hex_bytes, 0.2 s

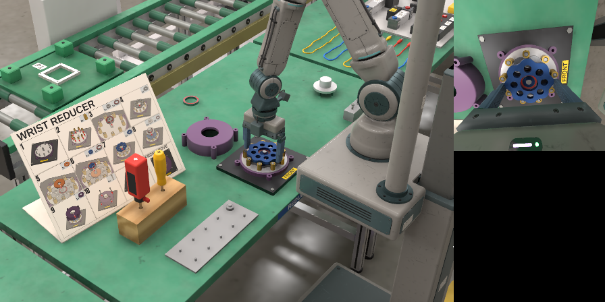R 98 1094 1490, 0 100 0, 79 0 -61, 100. Base. Camera 1152, 0 59 81, 100 0 0

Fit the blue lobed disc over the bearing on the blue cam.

80E7F37EF8008008002DA800800800
